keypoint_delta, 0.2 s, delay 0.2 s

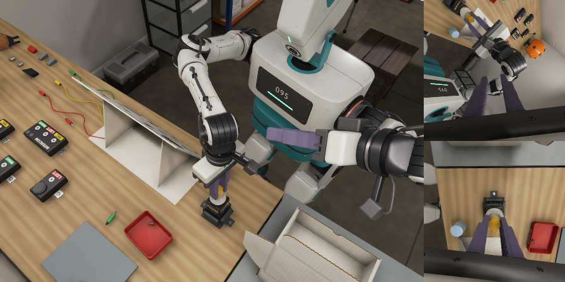R 17 767 404, 0 100 -1, -72 -1 -70, 23. L 129 479 371, -61 53 58, -78 -50 -36, 28. Base. Camera 919, 0 80 60, 100 0 0

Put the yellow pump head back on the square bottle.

R499501499483500484516500516 L499500499500500500500500500 B500500500
